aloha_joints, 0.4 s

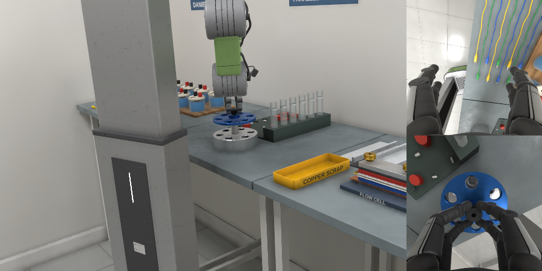R joints -32 -48 52 110 116 152 -69, 265 -81 128, 0 0 -100, -79 -61 0, 6, tips 19 -11 145, 18 11 145, -18 9 145, -18 -10 145. L joints 52 -16 83 46 119 148 -125, 338 528 202, 0 0 -100, 98 -21 0, 126, tips 18 74 147, 18 -74 147, -18 -74 147, -18 74 147. Torso joints 827. Base. Camera -1033 -928 508, 76 58 -29, 58 -81 -8
[0.908, -0.273, 1.445, 0.796, 2.085, 2.591, -2.178, 1.00, 0.018, 0.074, 0.147, 0.018, -0.074, 0.147, -0.018, -0.074, 0.147, -0.018, 0.074, 0.147, -0.558, -0.836, 0.911, 1.925, 2.033, 2.656, -1.211, 0.05, 0.019, -0.011, 0.145, 0.018, 0.011, 0.145, -0.018, 0.009, 0.145, -0.018, -0.010, 0.145, 0.827, 0.000, 0.000, 0.000]

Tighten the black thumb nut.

[0.907, -0.274, 1.431, 0.807, 2.094, 2.580, -2.169, 1.00, 0.018, 0.074, 0.147, 0.018, -0.074, 0.147, -0.018, -0.074, 0.147, -0.018, 0.074, 0.147, -0.556, -0.812, 0.869, 1.945, 2.026, 2.662, -0.319, 0.00, 0.019, -0.003, 0.142, 0.018, -0.001, 0.141, -0.018, -0.002, 0.140, -0.018, 0.001, 0.140, 0.831, 0.000, 0.000, 0.000]
